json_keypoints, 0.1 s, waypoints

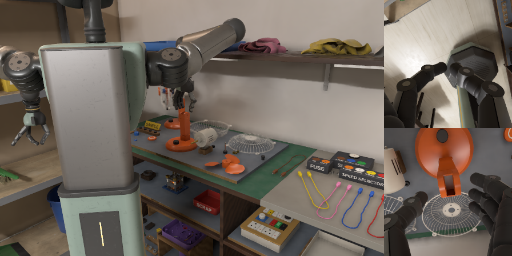R 516 -301 997, 4 4 -100, 74 68 5, 57, tips 0 -38 146, 23 38 148, 0 37 148, -23 38 147. L 409 395 889, -1 0 -100, 25 -97 -1, 3, tips 0 11 145, 23 -103 129, 0 -9 146, -23 -103 129. Base. Camera -942 -222 1369, 95 -7 -31, -8 -100 -2
{"right": {"points": [511.8, -305.4, 1117.3, 488.0, -326.9, 995.4, 544.9, -274.7, 999.6], "thumb": [0.0, -38.4, 146.0], "index": [23.0, 38.2, 147.5], "middle": [0.0, 36.7, 147.6], "ring": [-23.0, 37.9, 147.5]}, "left": {"points": [409.9, 394.8, 1008.9, 412.0, 384.3, 888.9, 406.3, 406.3, 889.0], "thumb": [0.0, 11.4, 145.0], "index": [23.0, -102.5, 129.1], "middle": [0.0, -9.1, 146.4], "ring": [-23.0, -102.5, 129.1]}, "base": [0.0, 0.0, 0.000]}

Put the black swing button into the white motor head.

{"right": {"points": [511.6, -306.4, 1116.1, 463.0, -350.5, 991.8, 569.9, -251.3, 1000.7], "thumb": [0.0, -74.4, 144.7], "index": [23.0, 94.6, 135.8], "middle": [0.0, 74.4, 146.4], "ring": [-23.0, 100.5, 131.4]}, "left": {"points": [409.7, 394.7, 1009.0, 411.8, 384.2, 889.0, 406.1, 406.1, 889.1], "thumb": [0.0, 11.5, 144.5], "index": [23.0, -103.3, 128.2], "middle": [0.0, -9.2, 146.3], "ring": [-23.0, -103.3, 128.2]}, "base": [0.0, 0.5, 0.000]}
